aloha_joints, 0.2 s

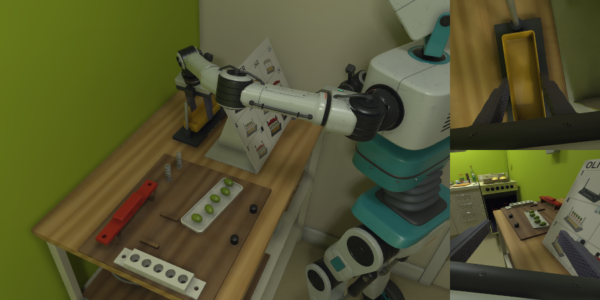R joints 6 1 -29 122 74 -79 142, 275 145 156, -17 97 -16, 97 13 -21, 128. L joints 95 43 -109 56 -65 69 -54, 617 335 58, 13 -25 -96, -88 -47 0, 55. Torso joints 379. Base. Camera -406 949 885, 63 -44 -64, -56 -83 2
[1.660, 0.750, -1.902, 0.982, -1.131, 1.210, -0.948, 0.43, 0.106, 0.016, -0.503, 2.123, 1.291, -1.370, 2.487, 1.00, 0.379, 0.000, 0.000, 0.000]

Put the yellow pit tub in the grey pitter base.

[1.629, 0.746, -1.900, 0.975, -1.135, 1.181, -0.955, 0.40, 0.105, 0.017, -0.503, 2.122, 1.292, -1.370, 2.486, 1.00, 0.379, 0.000, 0.000, 0.000]
